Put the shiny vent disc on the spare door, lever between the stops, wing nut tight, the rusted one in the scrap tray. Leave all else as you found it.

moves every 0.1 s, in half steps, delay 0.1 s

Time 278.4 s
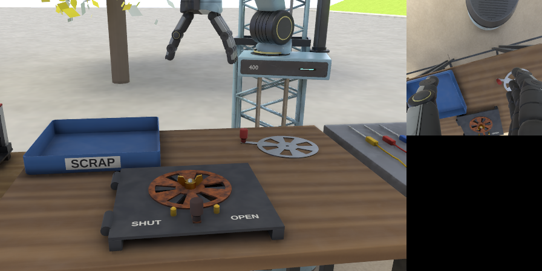C519 R497536531500600500598500481152t500408676i530590678m500590678r470590678e533411625

hold
B504500500
B514500500
B528500500
B541500500
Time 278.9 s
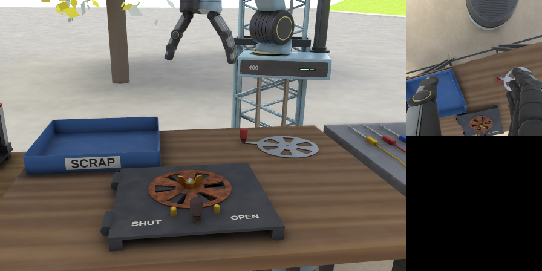C519 R496536528500600500598500481152t500408676i530590678m500590678r470590678e533411623

B551500500
B559500500
B564500500
B565500500
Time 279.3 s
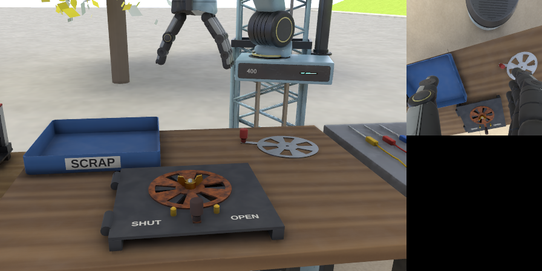C519 R492536506500600500598500481152t500408676i530590678m500590678r470590678e529411604

R500500500 B562500500
B556500500
B547500500
B535500500
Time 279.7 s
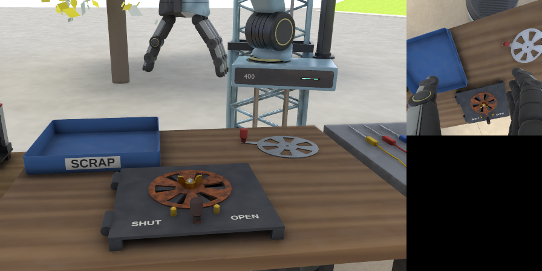C519 R487536481500600500598500481152t500408676i530590678m500590678r470590678e524411578

B522500500
hold
hold
hold
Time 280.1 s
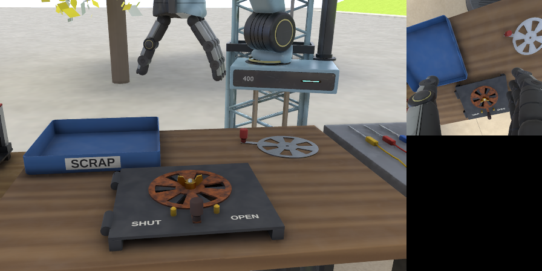C519 R486536474500600500598500481152t500408676i530590678m500590678r470590678e522411568

hold
hold
hold
R502506490
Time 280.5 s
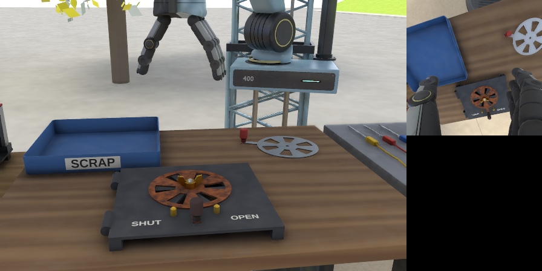C519 R486536474500600500598500481152t500408676i530590678m500590678r470590678e522411568

R504514475t500504500i500496500m500496500r500496500
R507528451500498500500t500507500i500493500m500493500r500493500
R509542430500496500500t500510500i500490500m500490500r500490500
R511554411500496500500t500510499i500490499m500490499r500490499
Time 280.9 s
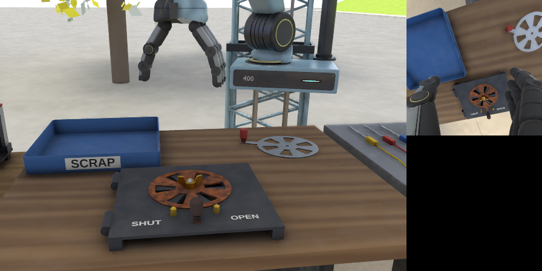C519 R487540467500600500598500481147t500413677i530584679m500584679r470584679e520413564

R513558402500496500500t500509499i500490499m500490499r500490499
R515558400500496500500t500507500i500490500m500490500r500490500
R515560397499496501500t500506500i500490500m500490500r500490500
R515560397497496500500t500507500i500489500m500489500r500489500
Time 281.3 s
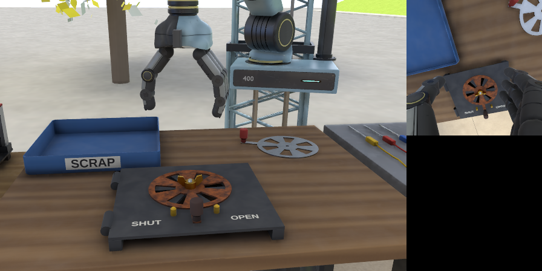C519 R490552447500600501599500484124t500424676i530571678m500571678r470571678e511423546

R515558400497496500500t500507500i500489500m500489500r500489500
R512554409499496501500t500508499i500489500m500489500r500489500
R510548418499496501500t500508499i500489500m500489500r500489500
R507534439t500509500i500489500m500489500r500489500
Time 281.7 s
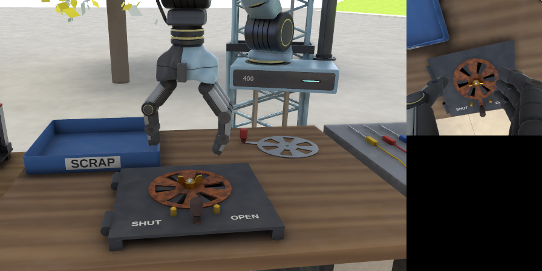C519 R492564427500600501599500487102t500432676i530557678m500557678r470557678e508437528

R505520463t500509500i500489500m500489500r500489500
R502508485t500510500i500488500m500488500r500488500
R502502496t500511500i500489500m500489500r500489500
Rt500510500i500495500m500495500r500495500
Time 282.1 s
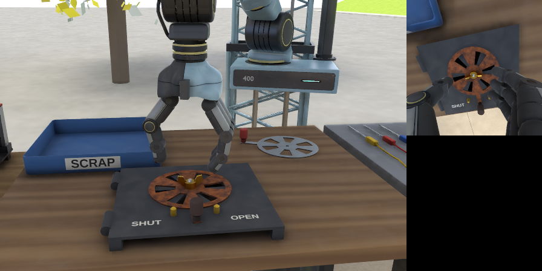C519 R493568420500600501599500488078t500442676i530544678m500544678r470544678e507444521

Rt500510500i500496500m500496500r500497500
Rt500511500i500498500m500498500r500498500
Rt500502500
R500500500t500510498i500494499m500494499r500493499
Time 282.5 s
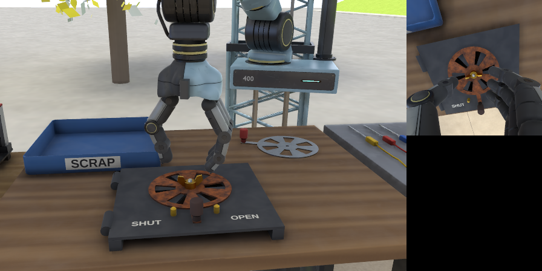C519 R493568420500600500599500488062t500454676i530539678m500539678r470539678e507444521

Rt500502500i500499500m500499500r500499500
Rt500505500i500501500m500501500r500501500
hold
R501500499t500502500
R507502496
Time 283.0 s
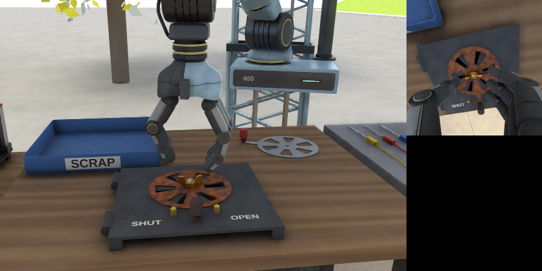C519 R493568420500600500599500488056t500459676i530538678m500538678r470538678e507444521

R516504494
R530506486
R543510479
R552514474
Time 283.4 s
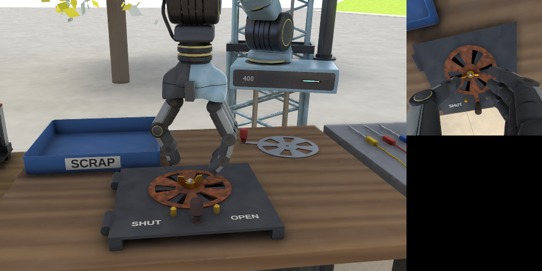C519 R497569419500600500599500488056t500459676i530538678m500538678r470538678e508445519

R549516474
R536524481
R522534488
R512534495499498499500
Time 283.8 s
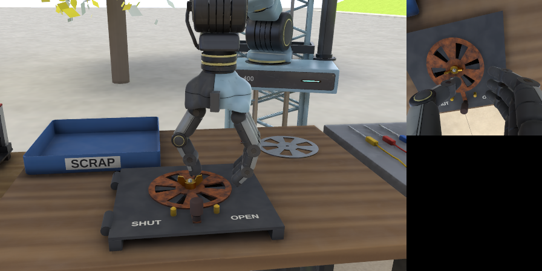C519 R506572414500600501599500488056t500459676i530538678m500538678r470538678e512448515

R506524503
R509512527
R513502550
R497496559
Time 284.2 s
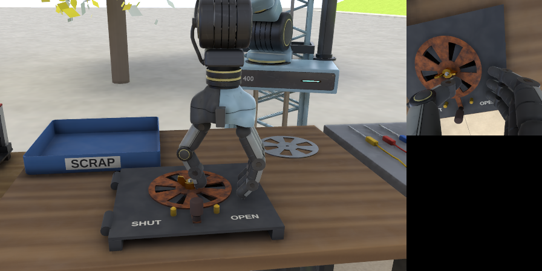C519 R508578415500600500599500488056t500459676i530538678m500538678r470538678e512449514

R472498555
R445500531
R436500504
R446500470t500497501
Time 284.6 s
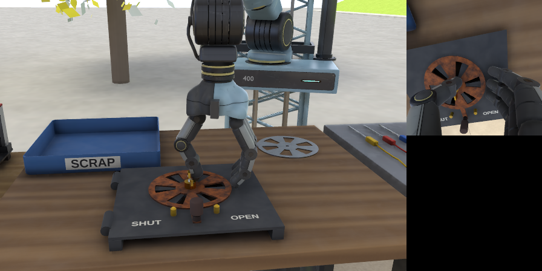C519 R504578425500600500599500489054t500461675i530538678m500538678r470538678e510443520

R466502447
R499500439
R527500446
R551498467t500499500
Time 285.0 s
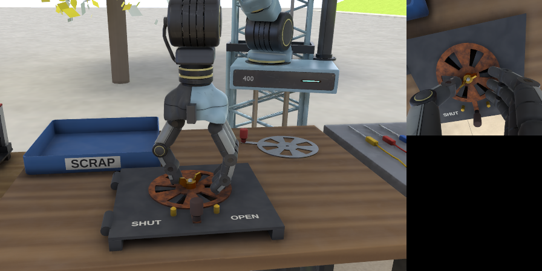C519 R497578417501600501599499488056t500459676i530538678m500538678r470538678e507450515

R561500493
R555498525499500501500t500502500
R539498549
R508498563t500504499
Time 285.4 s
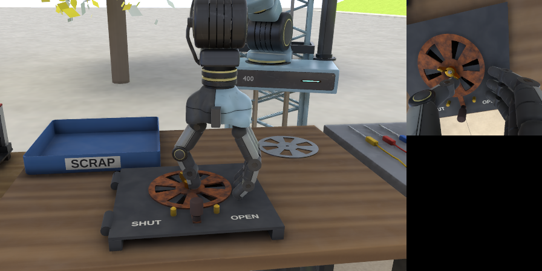C519 R507578414500600500599500488059t500456676i530538678m500538678r470538678e512449513

R477498561
R450500540
R437500511
R442500477
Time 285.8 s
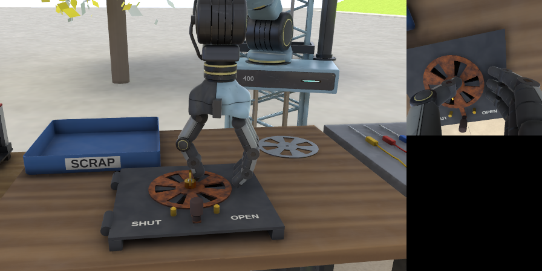C519 R505577425500600499599500489054t500461675i530538678m500538678r470538678e511443520

R457500455
R490502441t500497501
R520500442t500497501
R547500460t500498501
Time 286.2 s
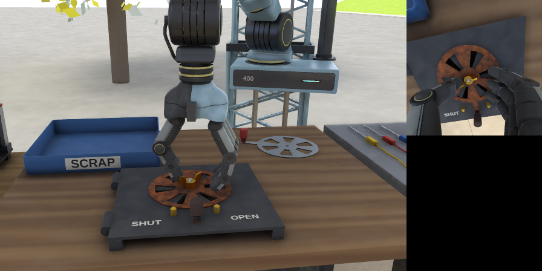C519 R496577417500600500599500488055t500460675i530538678m500538678r470538678e507449516

R560500486
R560498519
R545498543
R516498559t500503499
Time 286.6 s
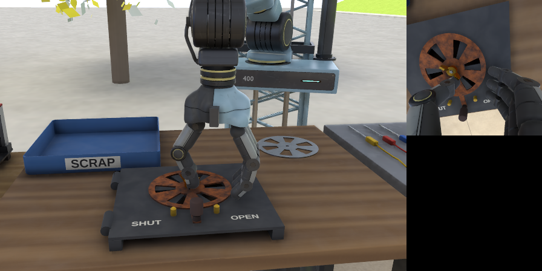C519 R507577414500600500599500488059t500456677i530538678m500538678r470538678e512449513

R483498561t500504499
R455500546
R438500521
R440500487
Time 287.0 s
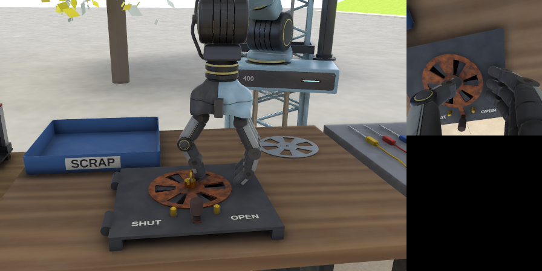C519 R506577424500600499599500489053t500461675i530538678m500538678r470538678e512443520

R452500459t500497500
R482502441
R507500439t500496501
R515500460
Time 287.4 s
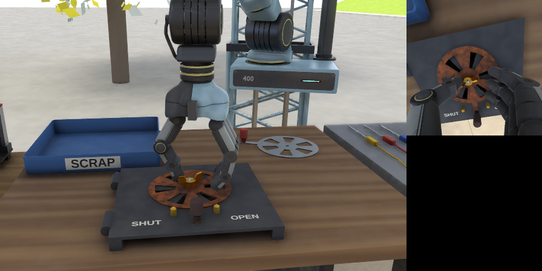C519 R496577418500600500599500488054t500460675i530538678m500538678r470538678e507448517

hold
hold
Rt500501500
R506500500t500502500
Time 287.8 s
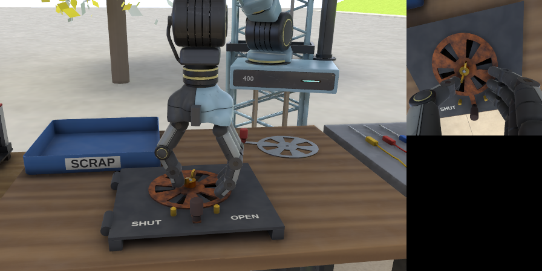C519 R498577413500600500599500488057t500457676i530538678m500538678r470538678e509451513

R529498496
R553498496
R563498513t500503499
R549498536t500504499
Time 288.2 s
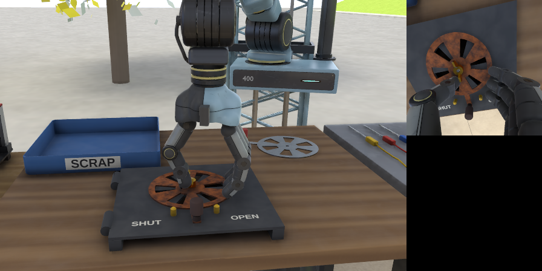C519 R503577412500600500599500488058t500457676i530538678m500538678r470538678e511451513

R520498558
R491498562t500504499
R461500549t500502500
R442500525
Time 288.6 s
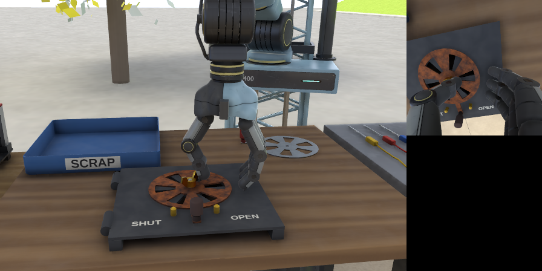C519 R509577422500600500599500489054t500461675i530538678m500538678r470538678e513443518

R438502491
R448500463t500497500
R476500444t500495501
R504500439t500495501
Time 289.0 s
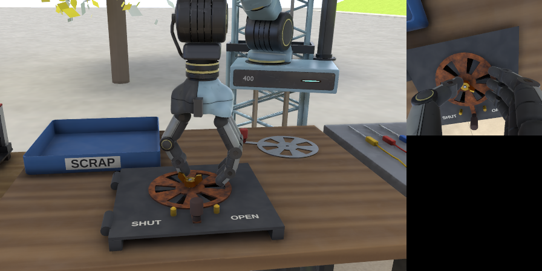C519 R498577422500600500599500488051t500463675i530538678m500538678r470538678e508446519

R536500451t500496501
R555500469
R562498503
R554498532
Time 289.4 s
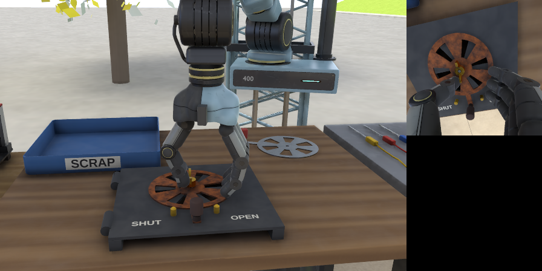C519 R502577412500600500599500488059t500456676i530538678m500538678r470538678e511451513

R528498555t500503499
R501500564t500504499
R468500554
R446500533t500501500
